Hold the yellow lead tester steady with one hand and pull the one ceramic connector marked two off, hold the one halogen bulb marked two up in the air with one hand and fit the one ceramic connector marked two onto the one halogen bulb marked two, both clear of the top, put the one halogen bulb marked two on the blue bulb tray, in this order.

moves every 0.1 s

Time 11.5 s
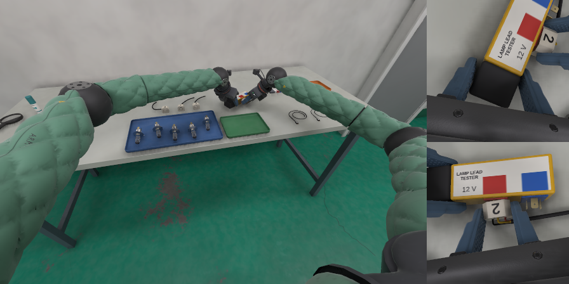C541 R543618469451577541565500576034e648586347 L526619467535582545581499441056e418555351

Re489526500
Re489525500
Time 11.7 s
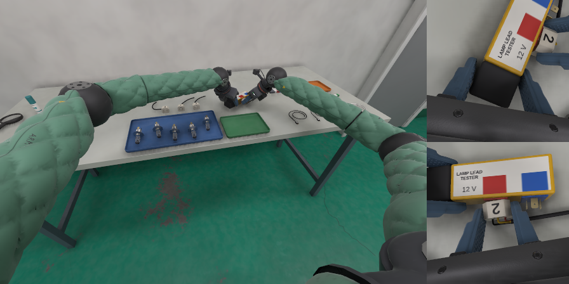C541 R543618469451577541565500576034e647591347 L526619467535582545581499441056e418555351

Re488524500
Re486526500
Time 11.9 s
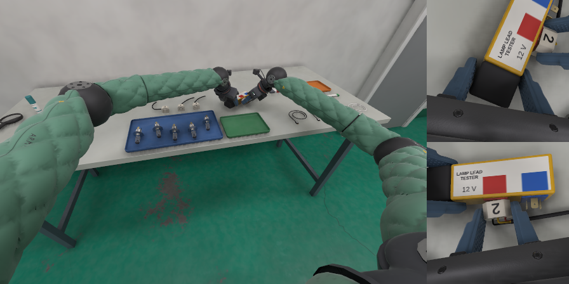C541 R543618469451577541565500576034e645595346 L526619467535582545581499441056e418555351

Re485528499
Re484528499
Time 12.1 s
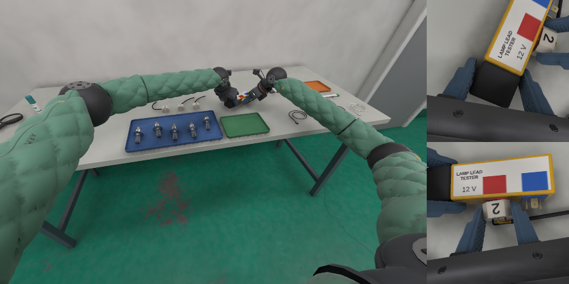C541 R543618469451577541565500576034e643600346 L526619467535582545581499441056e419555351

Re482528499
Re481527500
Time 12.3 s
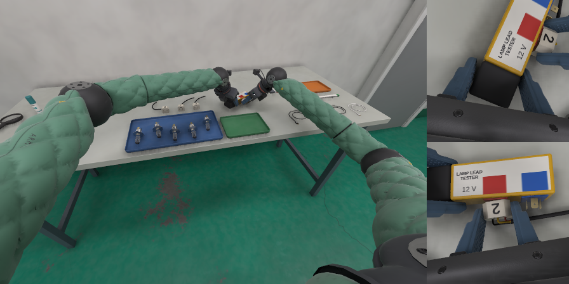C541 R543618469451577541565500576034e640606345 L526619467535582545581499441056e419555351

Re480527500
Re479527500
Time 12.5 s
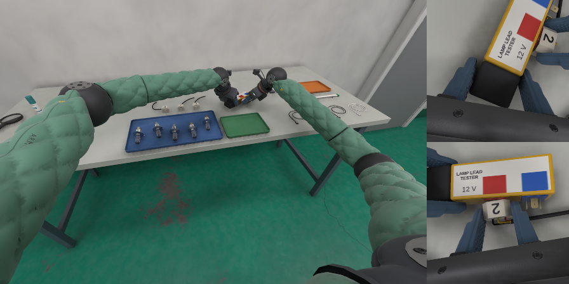C541 R543618469451577541565500576034e637611345 L526619467535582545581499441056e419555351

Re477527500 L490498505
Re476526500
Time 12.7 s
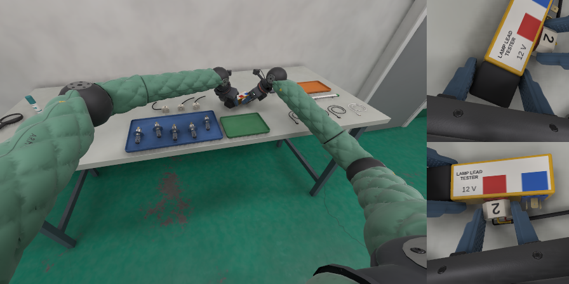C541 R543618469451577541565500576034e633616344 L526619467535582545580499441056e419555351

Re475526500
Re474524500
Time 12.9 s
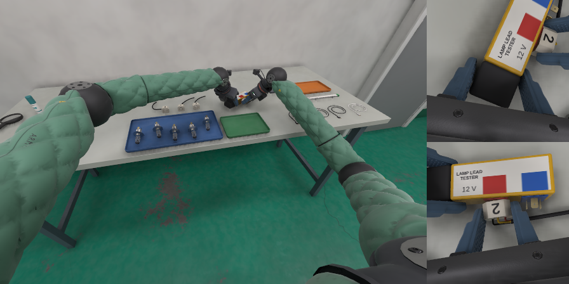C541 R543618469451577541565500576034e628622344 L526619467535582545580499441056e419555351

Re473523500
Re472522501
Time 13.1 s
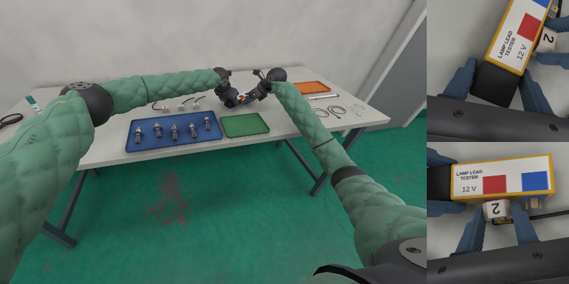C541 R543618469451577541565500576034e623627343 L526619467535582545580499441056e419555351

Re470522501
Re469521501
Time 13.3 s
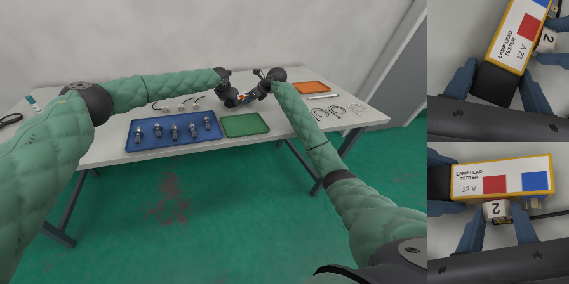C541 R543618469451577541565500576034e617631343 L526619467535582545580499441056e419555351

Re468519501
Re468517502
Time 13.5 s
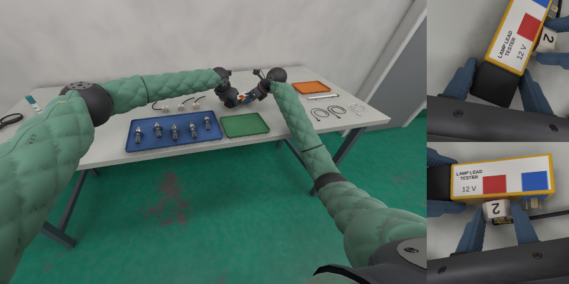C541 R543618469451577541565500576034e611636343 L526619467535582545580499441056e419555351

Re468516502
R505498496499505498500e475513500
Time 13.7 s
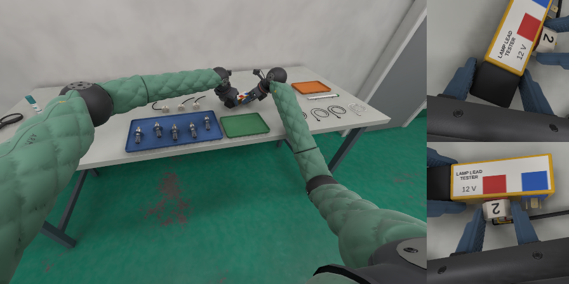C541 R543618469451577541565500576034e604639343 L526619467535582545580499441056e419555351

R505498496499511498500e486510497
R506498496499507499500
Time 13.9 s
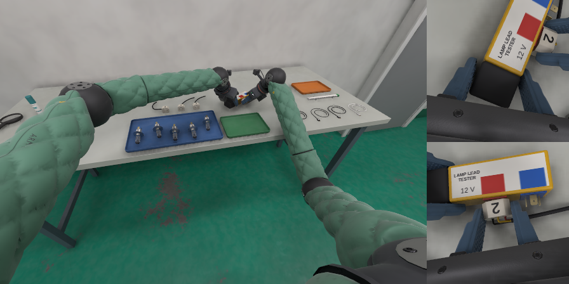C541 R543618468455577545571500571034e601642342 L526619467535582545580499440056e419555351

R506498497499496499500 L491498504
R506498497499489498500
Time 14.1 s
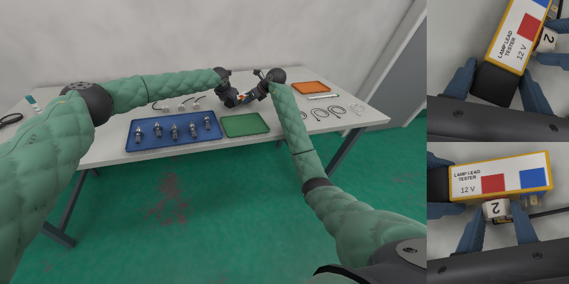C541 R544618469452577542567500574034e601642342 L526619467535582545581499441056e419555351

R505498497499488498500
R505498496499494498500
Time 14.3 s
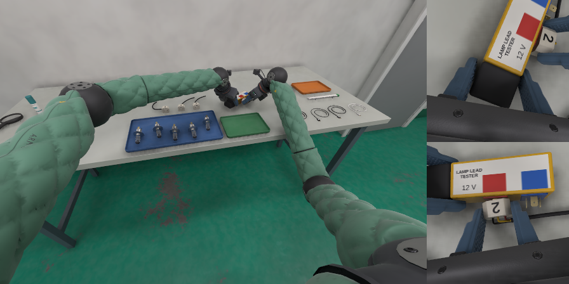C541 R544618469450577539562500579034e601640343 L526619467535582545581498441055e419555351

R505498496499503498500
R505498496499510498500
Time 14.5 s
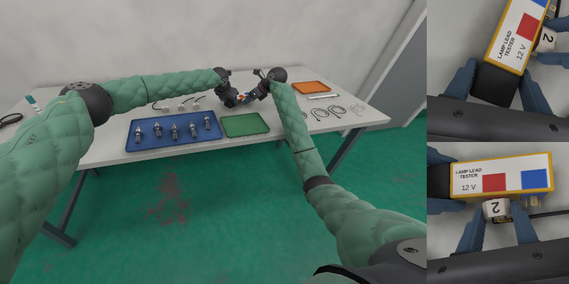C541 R544618469451577541565500576034e602640343 L526619467535582545580498440055e419555351

R504498496499513498500
R505498496499506499500
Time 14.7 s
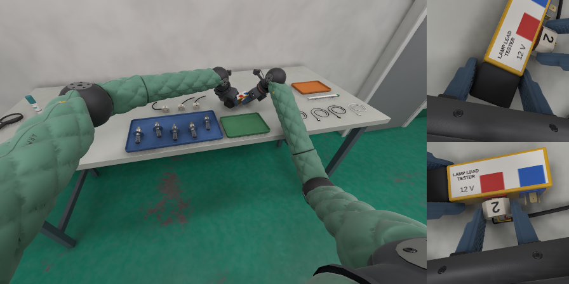C541 R544618469454577544569500572034e601642342 L526619467535582545580499440055e419555351

R505498497499495499500
R505498497499491499500
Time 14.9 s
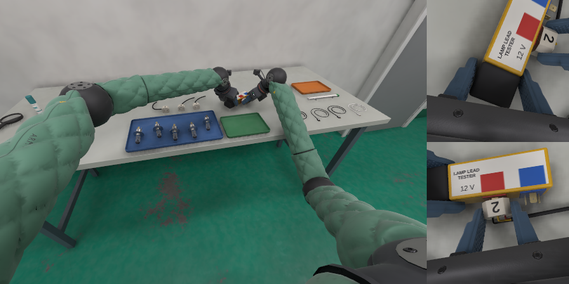C541 R544618469453577543568500574034e602641343 L526619467535582545580499441054e419555351

hold
hold
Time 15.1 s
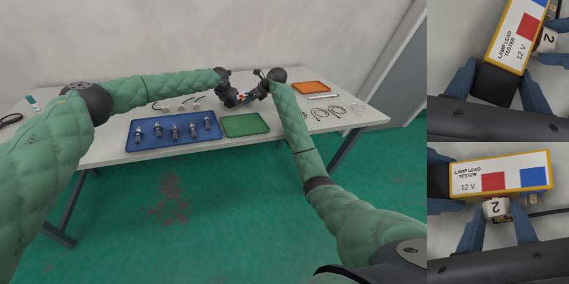C541 R544618469451577541565500576034e602641343 L526619467535582545581499441055e419555351

hold
Re508493502
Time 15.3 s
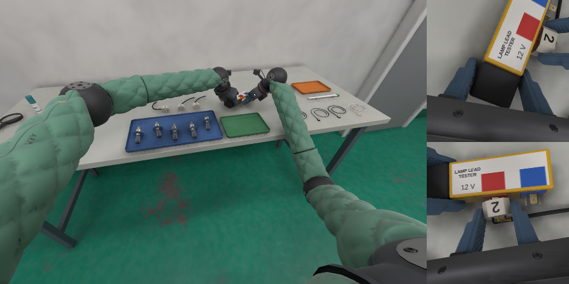C541 R544618469451577541565500576034e602641343 L526619467535582545581499441054e419555351

Re520487502
Re529482502
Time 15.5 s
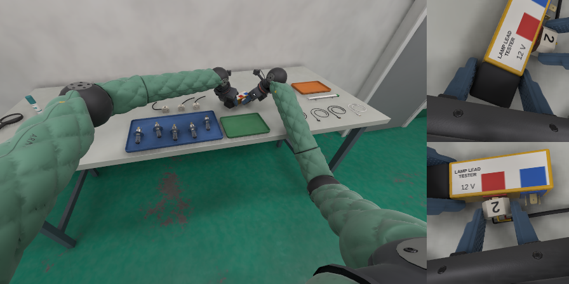C541 R544618469451577541565500576034e605639343 L525619467535582545581499441054e419555351

Re531479503
Re530478503 L492498503501496501490
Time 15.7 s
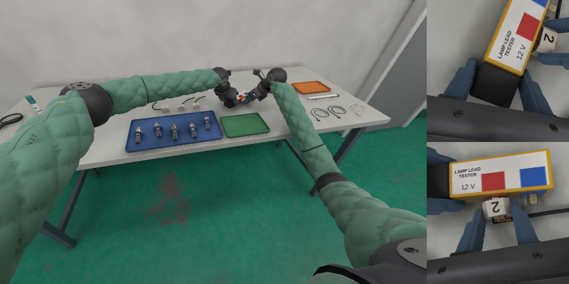C541 R544618469451577541565500576034e612635343 L525619467535582545581499441054e419555351

Re528478503
Re519483503
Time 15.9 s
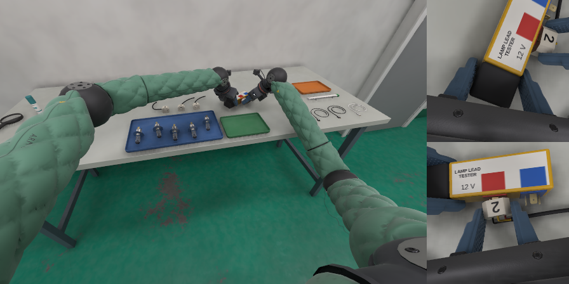C541 R544618469451577541565500576034e617631343 L525619467535582545581498441054e419555351

hold
hold
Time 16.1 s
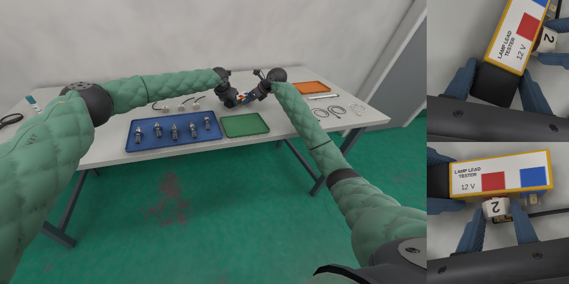C541 R544618469451577541565500576034e620630343 L525619467535582545581498441054e419555351

hold
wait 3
R505498496499501498500 L492498501502492501500
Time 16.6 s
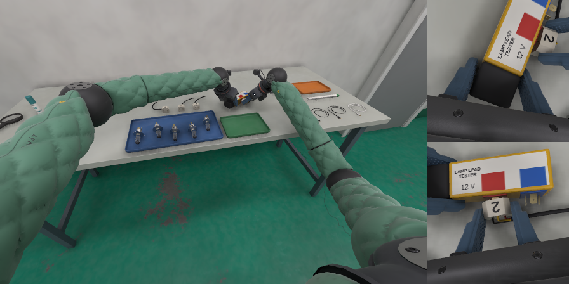C541 R544618469451577541565500576034e620630343 L525619467535582545581498441054e419555351

R505498496499503498500 L492498498502487501500
R505498496499504499500 L492498496502484501500
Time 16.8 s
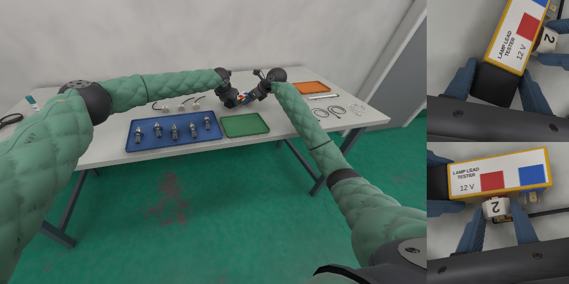C541 R544618468452577542566500575034e620630343 L525619466532582547584499446054e419553351

R505498497499503498500 L492498497501485500500
R503496498497497496500 L497498496500491500490
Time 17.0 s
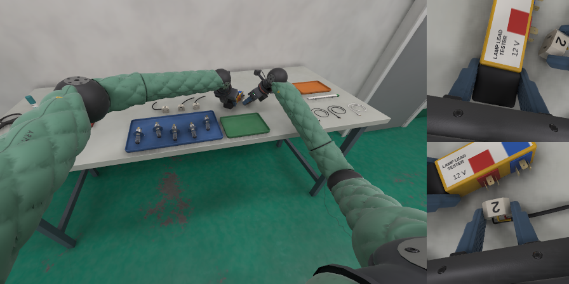C541 R545618468453578542567500574034e621630343 L524619466527582551588500453048e418551351

R500497499496491495500 L499498497500497500490
R500497499499487499500 L499498499501499500490
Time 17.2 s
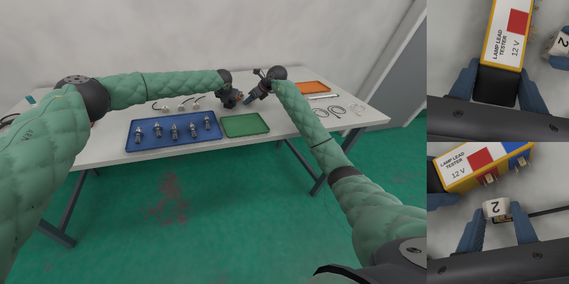C541 R545618468454581537563500577034e620627345 L523619465525582552591500458048e418551351

R499498499503488504500 L498498499500500500490
R500498499505497506500
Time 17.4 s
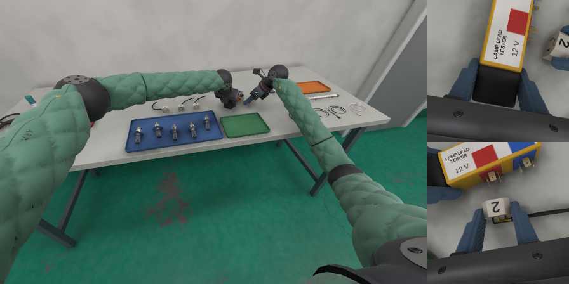C541 R545618468449579534556500583034e621627345 L523619466525582552591500458048e418551351

R499499498505507506500
R499498498502513502500 L499498499
